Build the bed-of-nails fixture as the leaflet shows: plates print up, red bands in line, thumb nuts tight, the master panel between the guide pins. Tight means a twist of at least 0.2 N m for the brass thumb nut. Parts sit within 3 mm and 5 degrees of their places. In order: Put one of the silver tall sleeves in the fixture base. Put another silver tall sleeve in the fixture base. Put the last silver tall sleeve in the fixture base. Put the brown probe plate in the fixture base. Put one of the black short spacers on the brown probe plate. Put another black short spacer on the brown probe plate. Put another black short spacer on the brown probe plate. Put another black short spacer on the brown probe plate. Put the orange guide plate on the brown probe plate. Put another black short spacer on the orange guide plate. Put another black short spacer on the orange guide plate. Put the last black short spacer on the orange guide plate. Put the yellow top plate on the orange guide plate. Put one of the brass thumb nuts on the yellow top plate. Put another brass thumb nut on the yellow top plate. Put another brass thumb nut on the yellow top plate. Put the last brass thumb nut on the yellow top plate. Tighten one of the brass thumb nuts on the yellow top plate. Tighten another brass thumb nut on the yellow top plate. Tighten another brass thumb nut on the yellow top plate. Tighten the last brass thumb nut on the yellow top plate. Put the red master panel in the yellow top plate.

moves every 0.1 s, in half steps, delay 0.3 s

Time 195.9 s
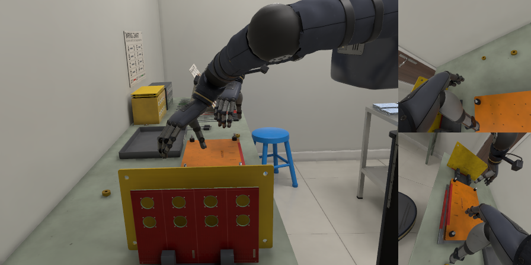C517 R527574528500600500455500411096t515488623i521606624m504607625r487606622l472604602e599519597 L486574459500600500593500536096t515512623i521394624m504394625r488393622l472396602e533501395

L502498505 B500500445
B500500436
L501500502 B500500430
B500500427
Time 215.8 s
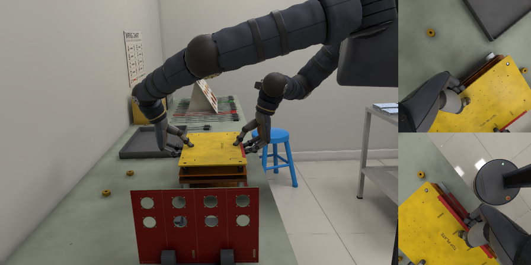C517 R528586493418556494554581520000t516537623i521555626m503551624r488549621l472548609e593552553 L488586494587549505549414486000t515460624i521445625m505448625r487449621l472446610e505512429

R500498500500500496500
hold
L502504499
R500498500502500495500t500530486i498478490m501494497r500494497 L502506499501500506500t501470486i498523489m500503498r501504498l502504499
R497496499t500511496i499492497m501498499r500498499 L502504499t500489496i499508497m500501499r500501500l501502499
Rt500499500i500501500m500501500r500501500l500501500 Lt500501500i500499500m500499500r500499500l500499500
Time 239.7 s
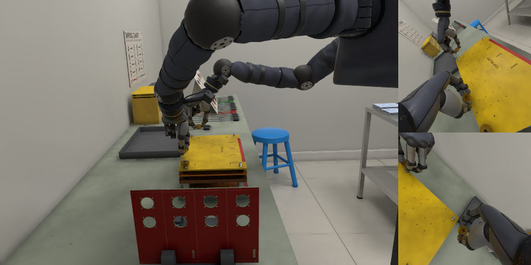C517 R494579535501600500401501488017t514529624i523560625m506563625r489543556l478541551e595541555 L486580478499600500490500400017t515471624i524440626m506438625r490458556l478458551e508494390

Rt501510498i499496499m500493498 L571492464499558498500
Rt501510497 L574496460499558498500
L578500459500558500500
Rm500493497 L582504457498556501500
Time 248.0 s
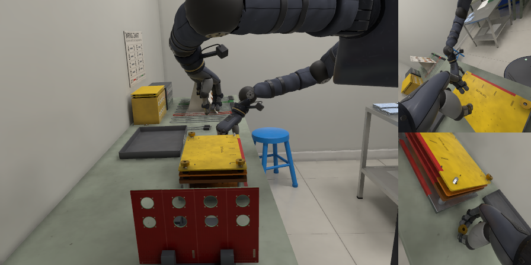C517 R524608551501600500411500454018t515531624i524564625m506564625r490541559l479540554e620541577 L507552484500600500450500413032t515477624i524430625m506430625r490460566l479460559e508490389

R500458500t501514496i499492498r500501498l500501499e504480518
R501470502l500501499
Rm500493497r500501499
R500500500498500501500
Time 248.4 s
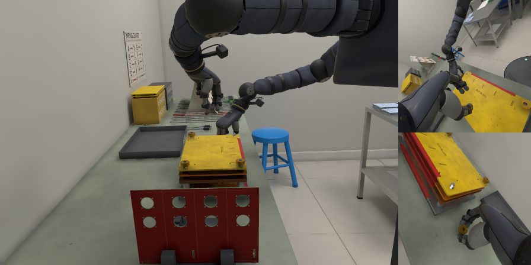C517 R524603551500600500411500454017t515531624i524564625m506564625r490542557l478541552e621540579 L507552484500600500450500413032t515477624i524430625m506430625r490460566l479460559e508490389

Rt501515495
hold
R500496500i498492497
R500480500
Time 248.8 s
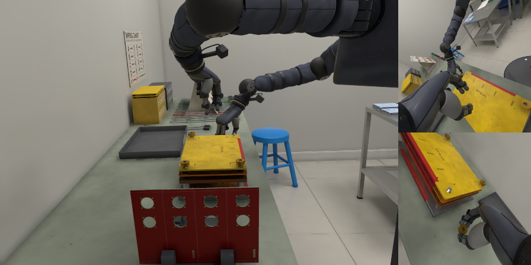C517 R524601551500600499411500454017t515531624i524563625m506564625r490542556l478542551e621538580 L507552484500600500450500413032t515477624i524430625m506430625r490460566l479460559e508490389

R500458500500502500500
R500428500500504500500
R501406493500506500500
R505408467500508500500
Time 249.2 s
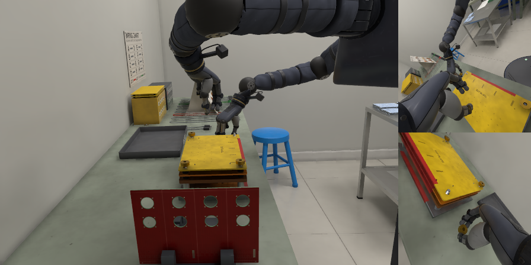C517 R524598551500600499411500454017t515532624i524564625m506564625r490542556l478542551e621538581 L507552484500600500450500413032t515477624i524430625m506430625r490460566l479460559e508490389

R512428438502510499500
R516460414502510499500
R516490403500508500500
R512510424
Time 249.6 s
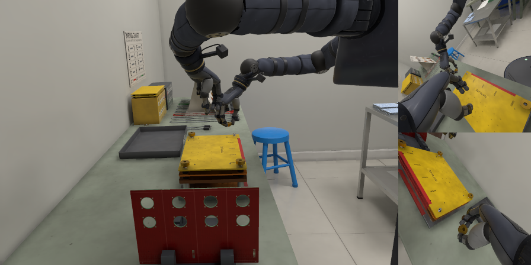C517 R525579546500600500409499459017t515532624i524564625m506564625r490542556l478542551e622532585 L507552485500600500450500413032t515477624i524430625m506430625r490460566l479460559e508490389

R506516456499502498500e489512485
R503512481e495504494
Re500502500
hold
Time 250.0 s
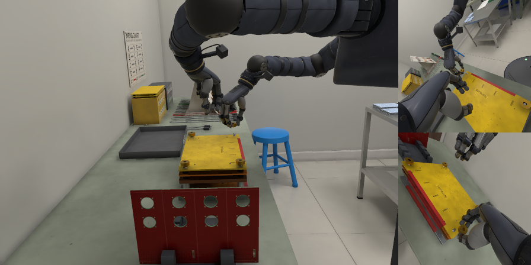C517 R528577529500600500407500464017t515532624i524564625m506564625r490542556l478542551e618535581 L507552484500600500450500413032t515477624i524430625m506430625r490460566l479460559e508490389

hold
R503510501
R503518503
R501518502
R500514500501500502500
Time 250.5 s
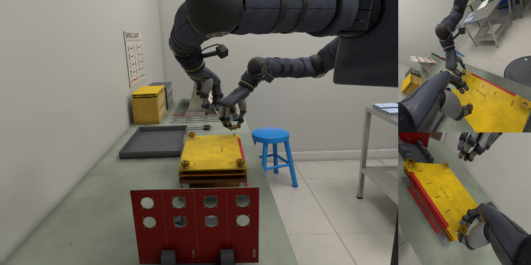C517 R528578527500600500407500464017t515532624i524564625m506564625r490542556l478542551e617536580 L507552484500600500450500413032t515477624i524430625m506430625r490460566l479460559e508489389

R500512500
R500512500
R500508500
R501504502
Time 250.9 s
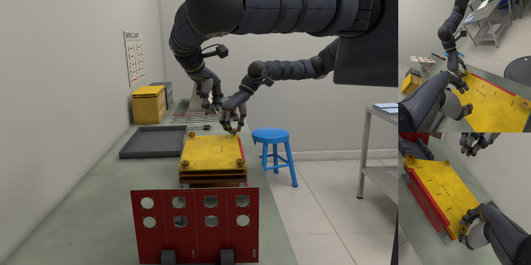C517 R528582528500600500407500464017t515532624i524564625m506564625r490542556l478542551e618537580 L507552484500600500450500413032t515477624i524430625m506430625r490460566l479460559e508489389

hold
hold
Rt500508498i499495499m500496499
R501500502t500499500i500499500m500499500
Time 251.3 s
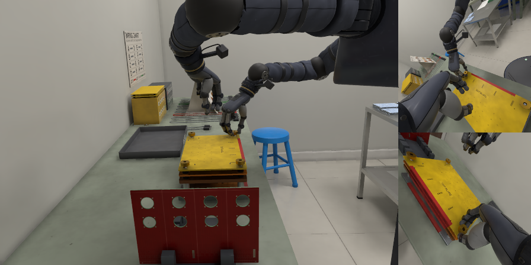C517 R528584528500600500407500464018t515531624i524564625m506564625r490542556l478542551e619538579 L507552484500600500450500413032t515477624i524430625m506430625r490460566l479460559e508489389

Rt500498500i500501500m500501500
Rt500497500i500503500m500503500
Rt500497500i500504500m500504500
Rt500495500i500505500m500505500r500499502l500499501
Rr500497503l500500503
Rt500497500i500501500r500498506l500499503
Rt500498500r500499504l501498506
Rr500500503
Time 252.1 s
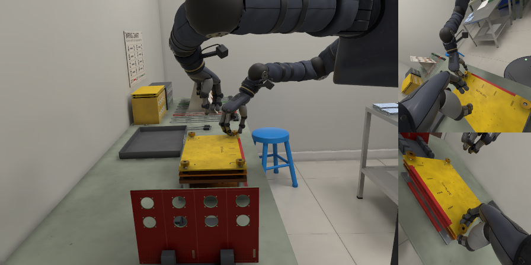C517 R528584528500600500407500464027t515527624i524569625m506568625r490542556l478542551e619538580 L507552484500600500450500413032t515477624i524430625m506430625r490460566l479460559e508489389

Rr500500502l500500503
Rr500500502l500500502
R500488500r500500502
R500468500r500500502
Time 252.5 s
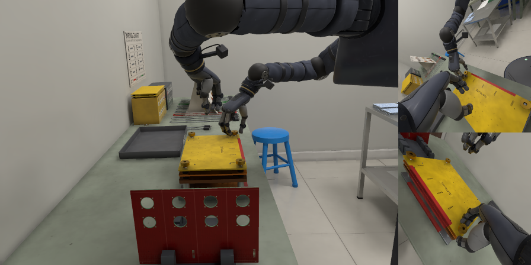C517 R528584528500600500407500464031t515524624i524570625m506570625r490540562l478539557e619538579 L507552484500600500450500413032t515477624i524430625m506430625r490460566l479460559e508489389

R503460503r500500502
R507466510
R520474530
R540480555
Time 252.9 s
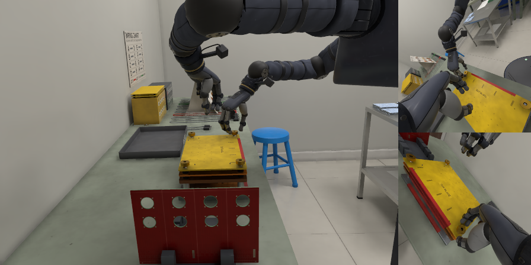C517 R528581528500600500407500464032t515523624i524570625m506570625r490540564l478539559e618537580 L507552484500600500450500413032t515477624i524430625m506430625r490460566l479460559e508489389

R553482570
R557486578e576470543
R557490580
R557490578
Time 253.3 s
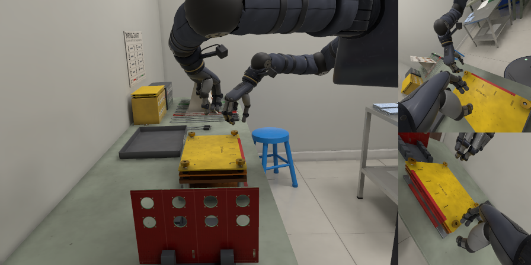C517 R533574534500600500407500464032t515523624i524570625m506570625r490540566l478539559e624533585 L506552484500600500450500413032t515477624i524430625m506430625r490460566l479460559e508489389

R557490578
R557490578
R558492577
R556492576
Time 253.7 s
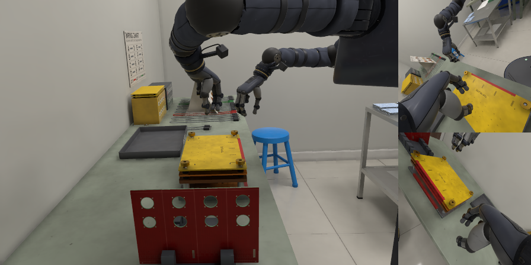C517 R546572551499600500407500464032t515523624i524570625m506570625r490540566l478539559e641527593 L507552484500600500450500413032t515477624i524430625m506430625r490460566l479460559e508489389

R546494565
R531496545
R517498523
R506498508
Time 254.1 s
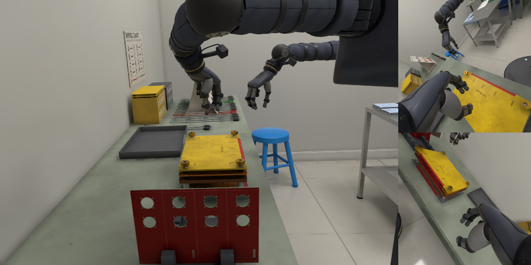C517 R559570568499600500407499464032t515523624i524570625m506570625r490540566l478539559e658520596 L507552484500600500450500413032t515477624i524430625m506430625r490460566l479460559e508489389

hold
hold
B500500503
B500500512
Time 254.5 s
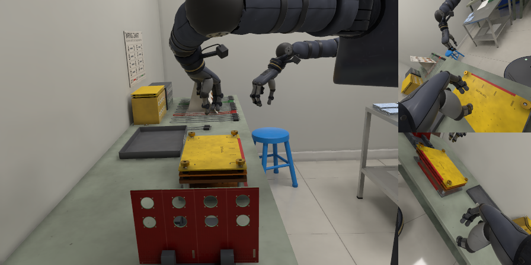C517 R563569575500600500407500464032t515523624i524570625m506570625r490540566l478539559e664518596 L507552484500600500450500413032t515477624i524430625m506430625r490460566l479460559e508489389

B500500525
B500500538
R497500497 L498500496 B500500549
B500500558
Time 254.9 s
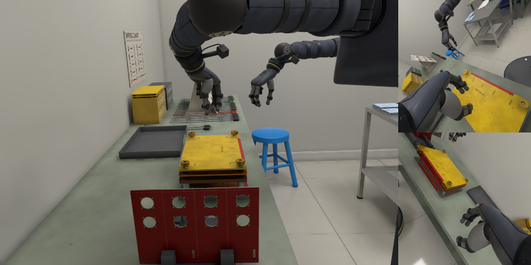C517 R561569574500600500407500462032t515523624i524570625m506570625r490540566l478539559e662518597 L506552482500600500452500412032t515477624i524430625m506430625r490460566l479460559e509489388

B500500565
L501498497 B500500570
R499498498 B500500574
B500500575
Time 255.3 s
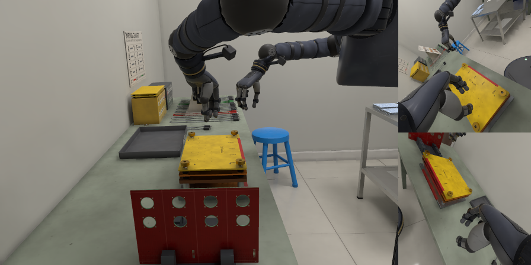C517 R544569561500600500415500448032t515523624i524570625m506570625r490540566l478539559e642518600 L505552462500600500467500406032t515477624i524430625m506430625r490460566l479460559e521489372

B500500573
B500500568
R503500501 L501500502 B500500562
B500500555
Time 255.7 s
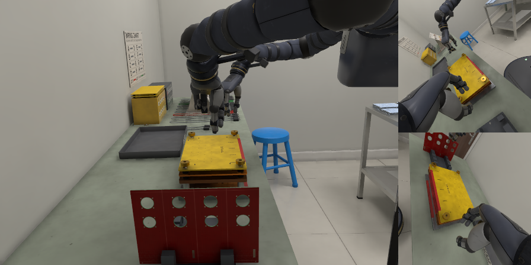C517 R524569540500600500429500430032t515523624i524570625m506570625r490540566l478539559e612518600 L509552434500600500489500401032t515477624i524430625m506430625r490460566l479460559e545489350

B500500545
R501500502 B500500533
L499500503 B500500521
hold
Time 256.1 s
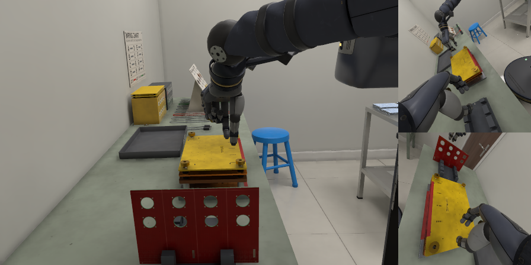C517 R513569520500600500443500418032t515523624i524570625m506570625r490540566l478539559e586518595 L517552413500600500507500400032t515477624i524430625m506430625r490460566l479460559e568489336

R502500504 L500500504
hold
hold
R500500500
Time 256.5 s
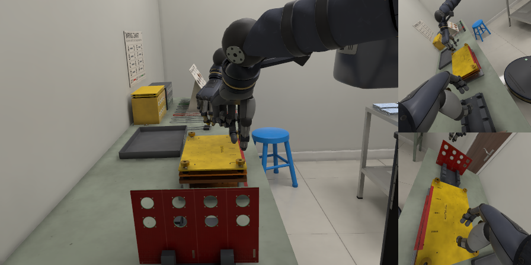C517 R510569514500600500447500415032t515523624i524570625m506570625r490540566l478539559e577518591 L519552408500600500512500401032t515477624i524430625m506430625r490460566l479460559e578489332

hold
hold
hold
R492492506500496500500t500498500i500502500m500502500 L502506514500492500500t500502501i500498500m500498500
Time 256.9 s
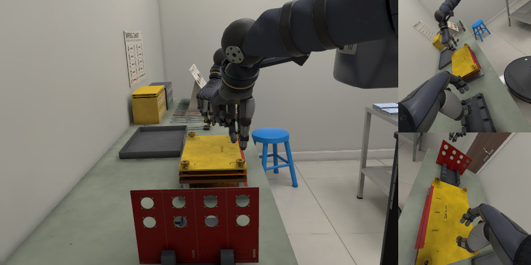C517 R510569514500600500447500415032t515523624i524570625m506570625r490540566l478539559e577518592 L519552408500600500512500401032t515477624i524430625m506430625r490460566l479460559e577489333

R480488513500486500500 L504514529500482500500
R469498523500468500500 L504522544498466501500t500502500
R462510528500450500500 L506526557498454501500
R462514528500444500500 L506526558500452500500
R467512524500446500500 L507524554502452499500
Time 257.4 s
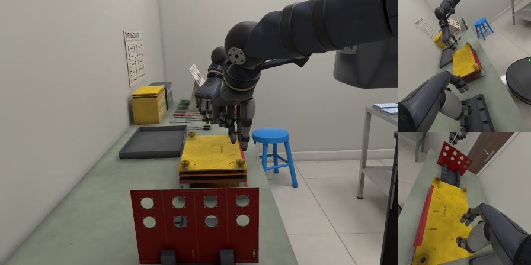C517 R508568516500600500451500413034t515522624i524571625m506572625r490540566l478539559e576517591 L520554411500600500519500402035t515478625i524428625m506428625r490460566l479460559e576490333

R470514520500446500500 L505522550501450502500
R470514520500444500500 L506520548501450502500
R469518523500444500500 L504520549501448502500
R463522525502442499500 L504522549500446500500
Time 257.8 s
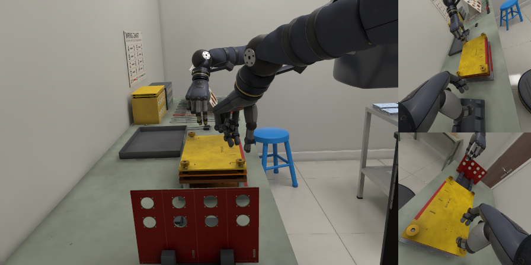C517 R500570522500600500488500401035t515522624i524572625m506572625r490540566l478539559e568519585 L521560423501600499551499414036t515479624i524428625m506428626r490460566l479460559e570490336

R465524524502450499500 L503522551500444500500
R473524519501468502500 L501522552501444502500
R485518511501484502500 L505524555501444502500
R496508506 L508526558501444502500
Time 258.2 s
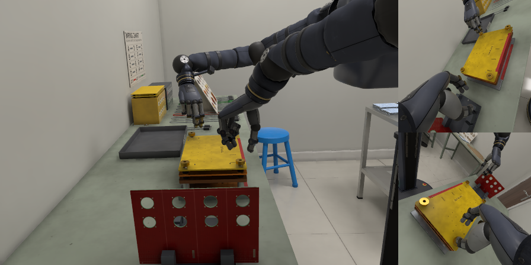C517 R493574527501600499531499405035t515522624i524572625m506572625r490540566l478539559e555521573 L522565434501600500580499440036t515479624i524428625m506428626r490460566l479460559e559497343

L507528560498444501500e431556610
L506532563497446499500
L505534555498458501500
L504530538498474501500
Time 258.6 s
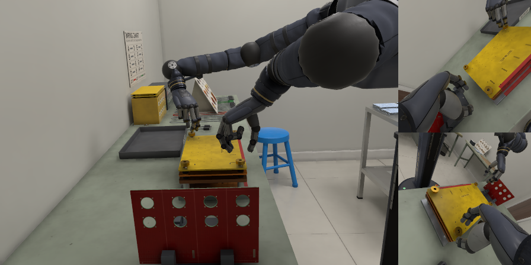C517 R489578529500600499545499411035t515522624i524572625m506572625r490540566l478539559e550520566 L523570446500600501598500479036t515479624i524428625m506428626r490460566l479460559e543509360

L504520518500488500500
R501498497 L502508505
hold
hold
